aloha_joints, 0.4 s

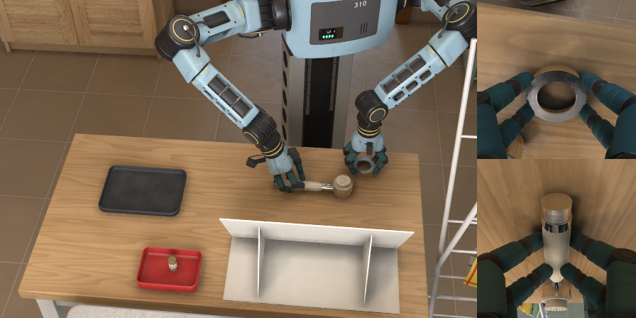R joints -55 118 27 118 -71 33 52, 424 -218 23, 14 41 -90, -95 32 0, 18, tips 18 -17 130, 19 17 130, -19 12 128, -19 -12 128. L joints 108 4 -125 97 -74 56 161, 402 -16 17, 0 0 -100, 20 98 0, 43, tips 19 30 130, 19 -30 131, -19 -30 131, -19 30 131. Torso joints 682. Base. Camera 1709 -601 1562, -67 12 -73, 21 98 -3
[1.878, 0.077, -2.184, 1.697, -1.290, 0.973, 2.811, 0.39, 0.019, 0.030, 0.130, 0.019, -0.030, 0.131, -0.019, -0.030, 0.131, -0.019, 0.030, 0.131, -0.959, 2.065, 0.472, 2.060, -1.239, 0.578, 0.916, 0.16, 0.018, -0.017, 0.130, 0.019, 0.017, 0.130, -0.019, 0.012, 0.128, -0.019, -0.012, 0.128, 0.682, 0.000, 0.000, 0.000]

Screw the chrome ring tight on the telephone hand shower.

[1.925, 0.098, -2.150, 1.718, -1.250, 1.014, 2.832, 0.25, 0.018, 0.000, 0.119, 0.019, 0.016, 0.107, -0.019, 0.016, 0.107, -0.019, -0.016, 0.107, -0.956, 2.078, 0.470, 2.060, -1.247, 0.578, 0.931, 0.03, 0.018, 0.012, 0.114, 0.019, -0.026, 0.098, -0.019, -0.022, 0.104, -0.019, 0.023, 0.103, 0.682, 0.000, 0.000, 0.000]
